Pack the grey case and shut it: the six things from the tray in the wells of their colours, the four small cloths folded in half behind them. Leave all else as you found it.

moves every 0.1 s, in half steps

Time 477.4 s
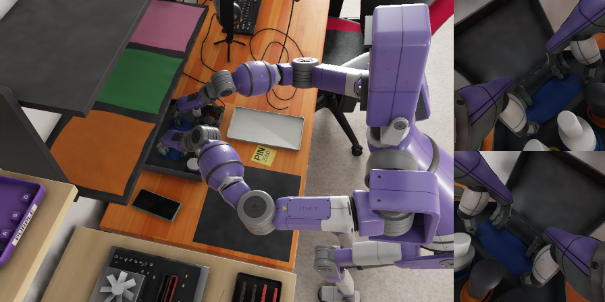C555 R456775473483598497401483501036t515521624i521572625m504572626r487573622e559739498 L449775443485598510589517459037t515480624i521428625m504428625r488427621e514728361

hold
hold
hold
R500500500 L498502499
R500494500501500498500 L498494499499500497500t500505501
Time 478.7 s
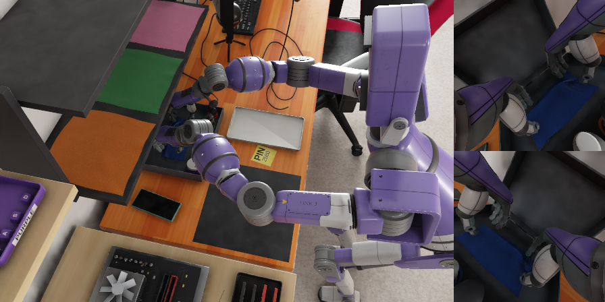C555 R452771474488599497401488501038t515520624i521573625m504573625r487574622e555735496 L446771443490599508590512459038t515480624i521427625m504427625r488426621e514724366

R475500504501500498500 L477498505498500499500
R477498505500500496500 L479498505498500499500
R485498503 L486500504
hold
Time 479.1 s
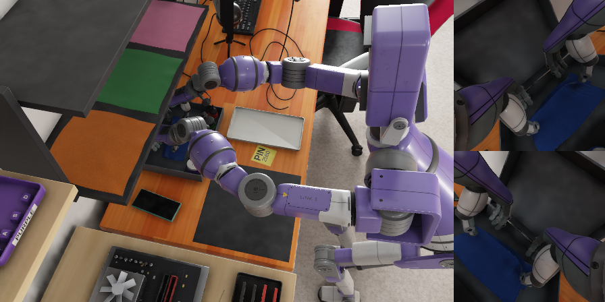C555 R448770475490599497400490501038t515520624i521573625m504573625r487574622e550732491 L442770444491599507590511458038t515480624i521427625m504427625r488426621e515723371

hold
hold
R510504499t500502500i500498500m500497500r500497500 L509502496499500497500t500497500i500503500m500503500r500502500
R520506497499502497500t500504500i500499500m500499500r500496500 L518504492497500496500t500496500i500502500m500501500r500504500
R523506496500500496500t501516497i500492499m500495499e511512508 L521504491497500496500t501485497i500508498m500504499
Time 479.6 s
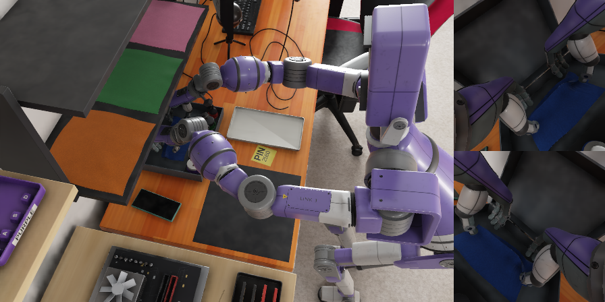C555 R450771475491600497400491501035t515522624i521572625m504572625r487572622e552733493 L444771443493600506590509458034t515478624i521429625m504429625r488428621e515723369

R520504497501500494500t500503500i500497500m500497500 L520506493t500499500i500501500m500501500
R522506498501500494500t501510498i500494499m500495499 L520506493500500496500t501490498i500506499m500504499
R523506496500500496500t499494502i500501501m500500501 L521506491498500495500t499505501i500499501m500501500
R523506496498500495500m500501500 L521506491498500495500e495494484
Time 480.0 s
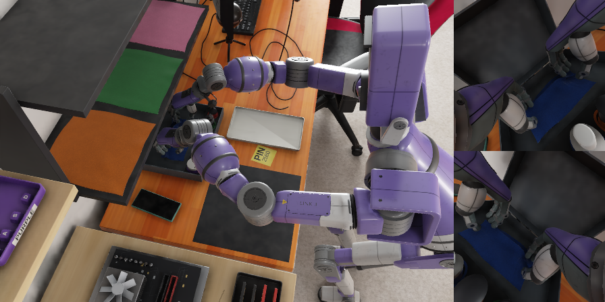C555 R455772474494600498400494501022t516531623i521567625m504568625r487570622e554735495 L448772442495600505591507458023t516470623i521433625m504431625r488430621e514725365

R520506497498500495500 L520506493497500496500m500499501e497496485
R513508498t500498500i500501500 L510508494
R504510497 L503512499
R500512500 L499512502
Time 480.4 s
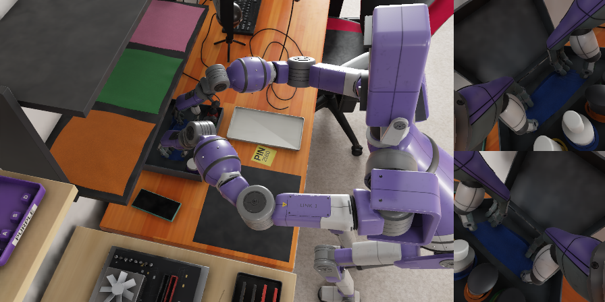C555 R458774474497600497400497501029t515525624i521569625m504569625r487570622e555736496 L451774440497600504591505458029t515475624i521432625m504431625r488430621e514725363

R500514500 L502512501
R500510500 L500508500
L500506500
R500504500 L500504500
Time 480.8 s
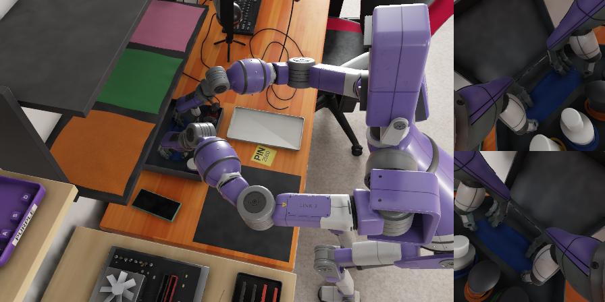C555 R458776474497600497400497501029t515525624i521569625m504569625r487570622e556736496 L451776440497600504591505458029t515475624i521432625m504431625r488430621e514726363

R500506500 L500504500
R500506500 L500506500
R500506500m500500501 L500508500
Lt501501501m500501500
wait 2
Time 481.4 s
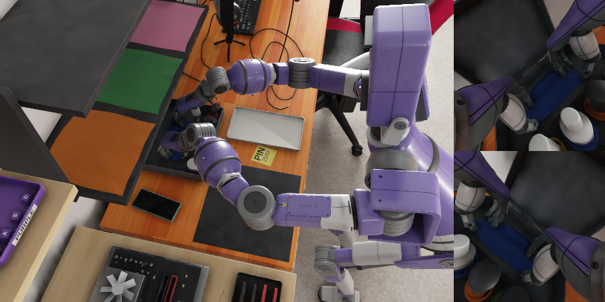C555 R458776474496600497400496501028t515525624i521569625m504568625r487570622e556737496 L451776440497600504591505458028t515475624i521432625m504431625r488430621e514726363

R497508501t500503500i500498500r500495500 L497508501t501497500i500502500m500501500r500505500
R496508500t501511498i500494499m500497500r500494500 L496508503t501490498i500506499m500503499r500507500
R496506500t502522494i499488497m500494499r500494500 L495508502t502480494i500511497m500506498
R496506500t503531488i499482494m500491497r500496500 L495508502t503472490i499516495m500509497r500504500
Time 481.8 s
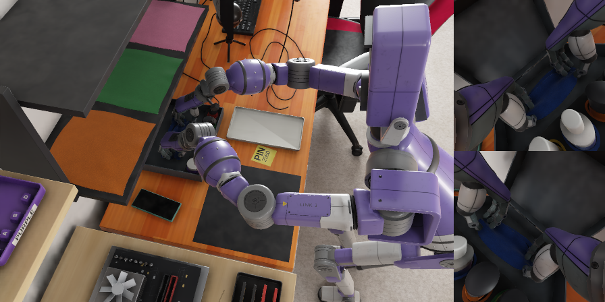C555 R457776474496600497400496501007t516540621i521560624m504564624r487564622e555736495 L451776441497600504591504458009t516462621i521440624m504436624r488437621e514726364

R496506500t503527488i499484494m500491497r500496500 L495506502t503474488i499515494m500509497r500503500
R496504500t503519490i500487495m500492498r500496500 L495504502t502481491i499513496m500507498r500503500
R495502502t503520490i500485494m500493498 L495502502t503480490i500515494m500506498r500503500
R493504501t503521489i500483494m501493498r500497500 L495502502t503479489i500516494m501507498r500503500
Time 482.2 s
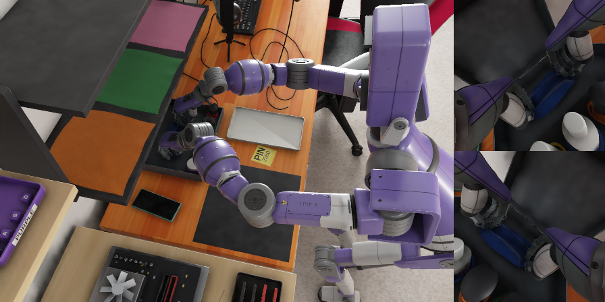C555 R456776474497600497400497501000t517546619i521559624m504559623r487560622e554736494 L450776441497600504591505458000t517455620i521442624m504442622r488440621e514726365

R493504501t503522488i499482493m501492498r500497500 L494502503t503478488i499517493m501507498r500503500
R493504501t503522488i498481493r500497500 L494502503t502478488i498518493m501507498r500503500
R496504500t503524487i498481492m500491497r500497500 Lt502477488i498519493m500507498
Rt503524487i499480492 Lt503477488i500519492m500508498r500502500
